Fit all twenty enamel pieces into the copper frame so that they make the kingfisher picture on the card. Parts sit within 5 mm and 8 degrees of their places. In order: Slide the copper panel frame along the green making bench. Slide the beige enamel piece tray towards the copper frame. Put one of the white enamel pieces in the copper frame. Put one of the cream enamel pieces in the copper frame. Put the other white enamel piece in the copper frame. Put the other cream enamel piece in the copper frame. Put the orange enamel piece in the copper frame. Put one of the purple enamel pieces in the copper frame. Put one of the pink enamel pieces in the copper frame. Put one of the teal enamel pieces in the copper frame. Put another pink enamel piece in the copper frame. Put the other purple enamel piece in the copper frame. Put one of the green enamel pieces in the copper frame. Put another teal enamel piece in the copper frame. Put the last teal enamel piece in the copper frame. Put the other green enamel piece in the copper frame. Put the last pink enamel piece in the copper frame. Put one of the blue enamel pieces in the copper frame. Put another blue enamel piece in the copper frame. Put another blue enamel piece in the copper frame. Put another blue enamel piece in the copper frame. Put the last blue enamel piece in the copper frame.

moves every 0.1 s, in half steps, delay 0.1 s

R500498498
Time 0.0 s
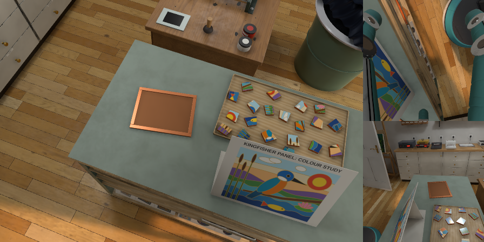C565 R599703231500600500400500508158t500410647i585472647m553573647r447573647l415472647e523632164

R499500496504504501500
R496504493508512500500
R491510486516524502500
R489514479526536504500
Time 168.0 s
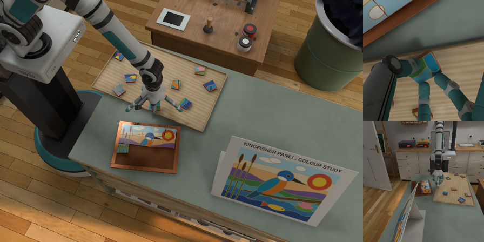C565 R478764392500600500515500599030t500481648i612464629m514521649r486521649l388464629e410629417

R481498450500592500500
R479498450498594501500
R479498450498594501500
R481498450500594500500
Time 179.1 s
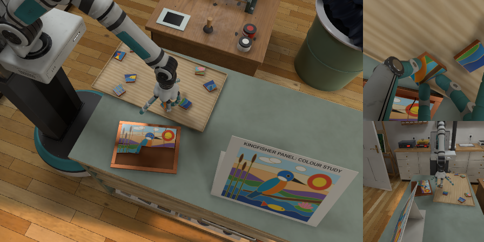C565 R489764391500600501564500423032t500482649i612464629m514524648r485523648l388464629e416634415

R453498376500564500500
R455500377500564500500
R456502379498564501500
R458504390498558501500
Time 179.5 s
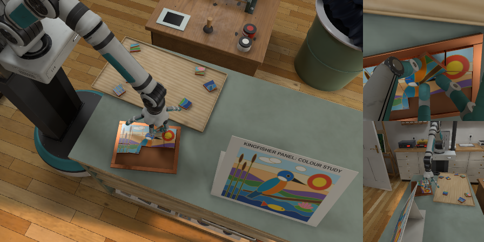C565 R479764364500600501519501402032t500482649i612464629m514524648r485523648l388464629e412636402

R463508405500550500500
R475508432498536500500
R483508459498522500500
R492502482498510500500
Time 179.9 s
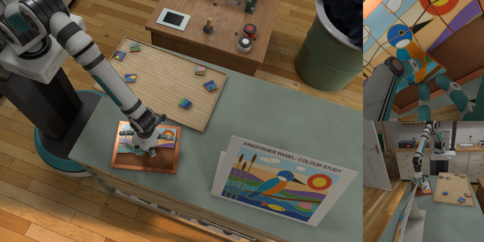C565 R472766345500600500486500401032t500482649i612464629m514524648r485523648l388464629e410640394

hold
hold
hold
hold
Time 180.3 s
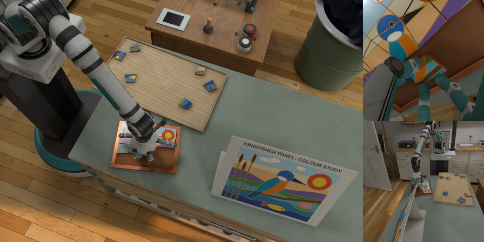C565 R472767344500600500483500401032t500482649i612464629m514524648r485523648l388464629e410640394

hold
hold
R500500502
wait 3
R495506503
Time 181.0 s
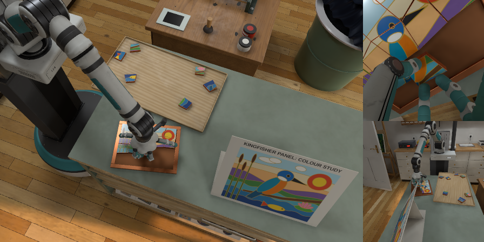C565 R472767344500600500483500401032t500482649i612464629m514524648r485523648l388464629e410640394

R493514504
R492512508
R491506510
R494504507
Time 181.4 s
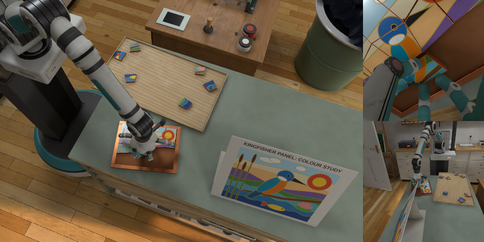C565 R471770345500600500483500401032t500482649i612464629m514524648r485523648l388464629e410641394

R495508503
R498506501
hold
hold
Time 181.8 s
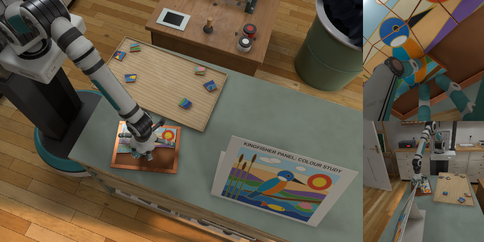C565 R471771346500600500483500401032t500482649i612464629m514524648r485523648l388464629e411641394

Rt500493499m507502499r494503499
Rm509500499r493502499
Rt500493499m511499499r492501499
Rt500493498m507501499r496502499
Rt500492499m498501499r501501500
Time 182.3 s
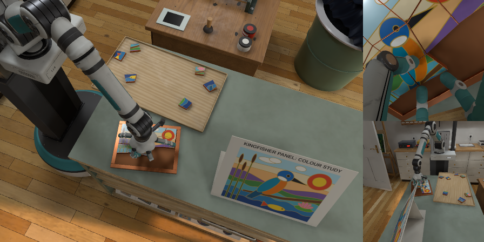C565 R471771346500600500483500401045t500475647i612464629m524523647r478524647l388464629e411641394

Rt500489500m495501500r503501500
Rt500490501m494501500r503500500
Rt500494500
Rt500498500
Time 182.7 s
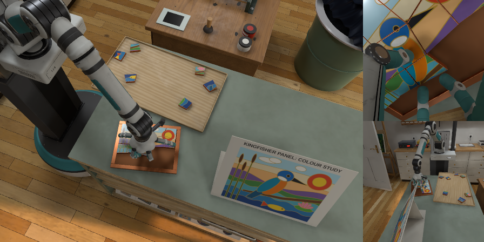C565 R471771346500600500483500401050t500464647i612464629m519525647r481525647l388464629e411641394

hold
Rr501500500
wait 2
R498488500
R497478503500498500500
R494470517500488500500
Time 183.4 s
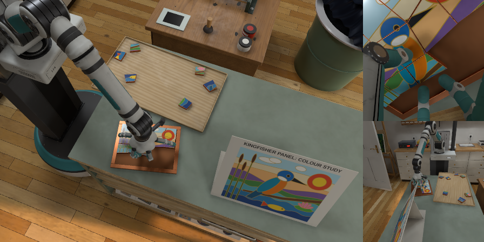C565 R471769346500600500483500401050t500463647i612464629m518525647r482525647l388464629e411641394

R493468537500476500500
R491472566500454500500
R485482591500434500500
R482490611500422500500
